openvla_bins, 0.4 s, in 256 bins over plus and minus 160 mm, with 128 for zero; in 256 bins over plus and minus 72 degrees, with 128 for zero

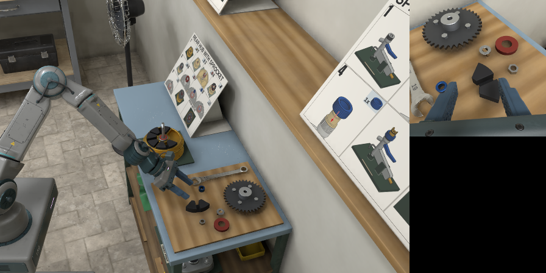R -61 183 1529, 74 58 33, -18 65 -74, 55. Base. Camera 2067, 4 -75 -66

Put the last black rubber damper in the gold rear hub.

132 142 128 128 131 131 129 128 128 128
